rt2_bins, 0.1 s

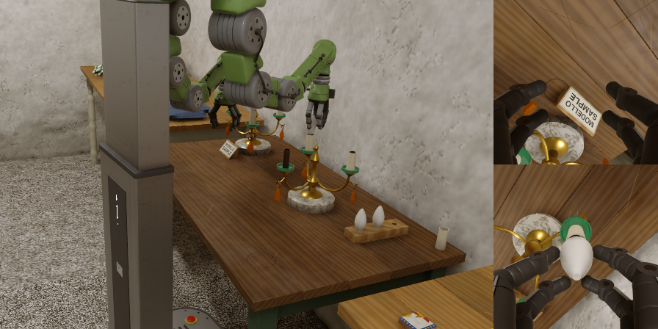R 565 -6 257, 0 0 -100, 85 53 0, 33, tips 18 -24 146, 18 25 147, -18 13 143, -18 -13 143. L 440 407 160, 0 0 -100, -55 83 0, 63, tips 19 40 147, 18 -39 146, -18 -40 147, -18 40 146. Base. Camera -631 -1264 722, 55 76 -34, 82 -57 5

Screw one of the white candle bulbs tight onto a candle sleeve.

0 129 130 128 128 128 171 177 128 127 128 128 128 128 128 129 128 128 127 128 128 128 128 128 128 128 126 128 128 128 128 128 128 128 128 128 128 128 128 128 128 128
